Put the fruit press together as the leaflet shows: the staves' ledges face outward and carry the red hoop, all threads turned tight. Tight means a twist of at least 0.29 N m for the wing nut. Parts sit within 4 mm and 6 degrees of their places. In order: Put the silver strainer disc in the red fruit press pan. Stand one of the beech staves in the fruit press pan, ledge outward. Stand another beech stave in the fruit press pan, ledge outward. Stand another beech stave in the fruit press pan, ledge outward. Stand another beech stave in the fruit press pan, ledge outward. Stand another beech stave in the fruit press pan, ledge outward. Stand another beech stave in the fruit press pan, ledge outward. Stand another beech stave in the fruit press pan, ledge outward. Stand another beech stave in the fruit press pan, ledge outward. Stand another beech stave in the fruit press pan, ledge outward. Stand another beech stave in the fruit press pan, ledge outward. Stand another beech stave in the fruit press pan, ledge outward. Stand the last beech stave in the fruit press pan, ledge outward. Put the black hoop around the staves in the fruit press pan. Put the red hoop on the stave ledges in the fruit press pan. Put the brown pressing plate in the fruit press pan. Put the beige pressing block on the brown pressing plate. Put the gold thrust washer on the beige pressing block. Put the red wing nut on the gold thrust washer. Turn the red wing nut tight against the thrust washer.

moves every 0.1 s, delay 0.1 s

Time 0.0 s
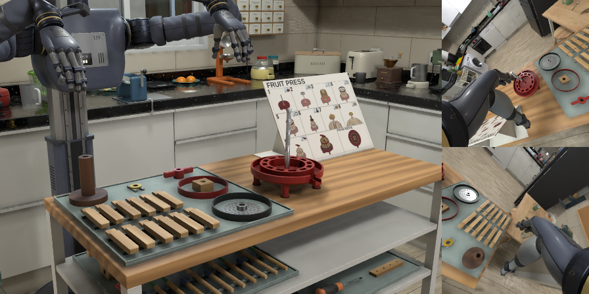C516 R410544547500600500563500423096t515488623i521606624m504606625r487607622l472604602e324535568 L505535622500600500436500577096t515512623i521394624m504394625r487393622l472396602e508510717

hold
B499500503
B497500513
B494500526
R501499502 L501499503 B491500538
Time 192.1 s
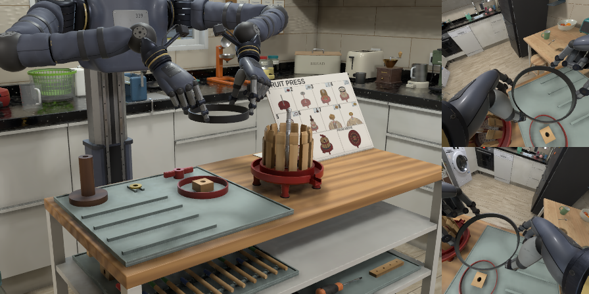C516 R487560549534592521552500415054t509502624i512596626m507545563r490543556l478542551e377526553 L515561566466592479447500585051t510497625i511407626m506455563r490458556l478458551e544508673

R547491538501504499500e555500509 L539491528500505501500t511487501r500499500
R548496538501503499500t513515501i502487502r500501500e555500513 L539497528500504501500
R549499538500503499500e554500517 L540499528499504501500
R549500538500503499500e555500522 L540501528499504501500
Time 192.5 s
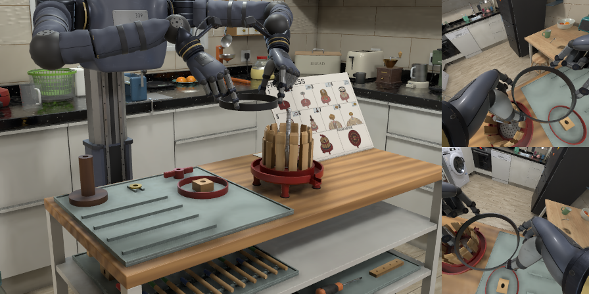C516 R506557563535592519548500412054t510501624i512595626m507545563r490543556l478542551e399525556 L534557579465592481452500587051t510497625i511407626m506455563r490457556l478458551e548506689

R548500538500503499500e551500525 L539502528499503501500
R544503535500503498500t514515501e546502527 L535505526500503500500
R538511530e538504526 L528511522
R529518523501502499500 L519519516500502501500
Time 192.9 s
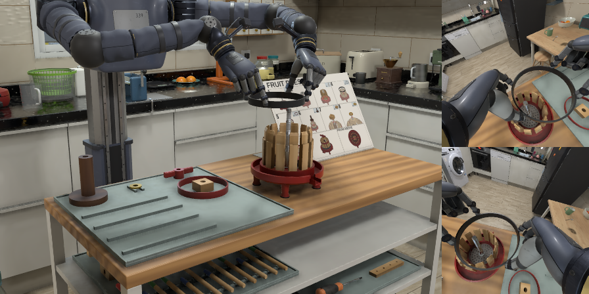C516 R525558577535592517544500410054t509501624i511595626m507545563r490543556l478542551e420525565 L554558591464592482455500589051t510497625i511407626m506455563r490457556l478458551e549508701

R520522515 L510524509
R513525510 L503527503
R507524506 L497526499
R504519504t515515501i502488502 L493521498
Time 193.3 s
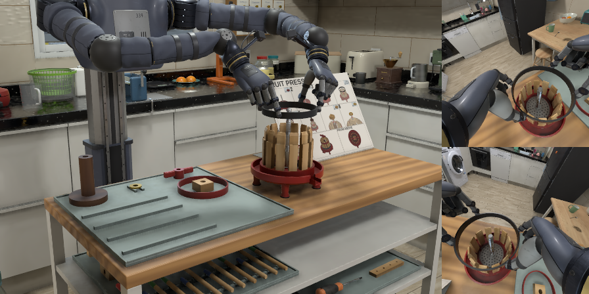C516 R534568583535592517543500410054t510501624i511595626m507545563r490543556l478542551e428529573 L562567597464592483456500590051t511497625i511407626m506455563r490457556l478458551e549513704

R503513504 L492514497
R503507504 L492508497
hold
L493502497t512488501
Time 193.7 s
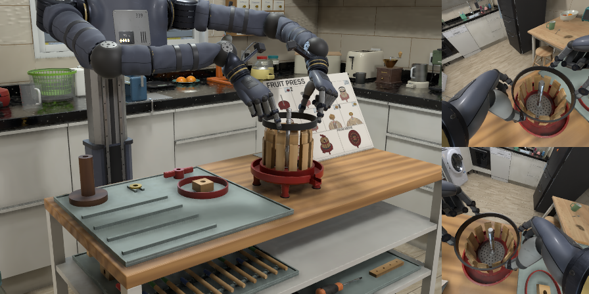C516 R534575583535592517543500410054t510501624i511595626m507545563r490543556l478542551e428533574 L563574597464592483456500590051t511497625i511407626m506455563r490457556l478458551e549516703

L493501497
hold
R504501504500500499500 L493503498499500502500
R504506505499500501500 L493510499498500503500
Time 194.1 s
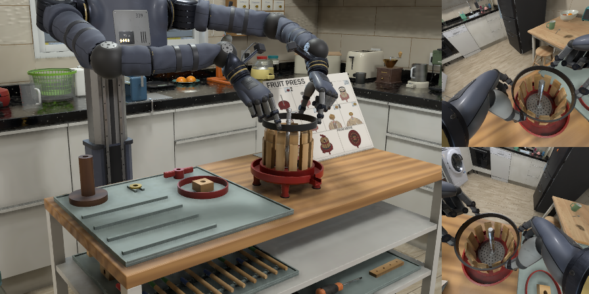C516 R534575583535592517543500410054t510502624i511595626m507545563r490543556l478542551e428533574 L563575597464592483457500590051t511497625i511407626m506455563r490457556l478458551e549516703

R504510506498500502500 L493516499497501504500
R505510506498501503500e510498508 L494518499496501505500
R505509506498501503500 L494517498497500505500e498510498
R505507505498500502500t516516501i502489502 L494514498497500504500e499507497
